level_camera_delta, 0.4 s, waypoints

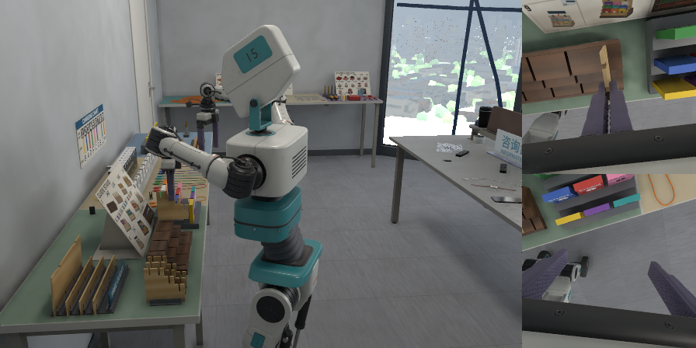R -231 541 2042, 0 100 0, 34 0 94, 128. L -360 673 1783, 0 100 0, -8 0 100, 4. Base. Camera 864, 0 31 95, 100 0 0

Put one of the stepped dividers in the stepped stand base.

R500500500 L500506500500500500496 B500500500
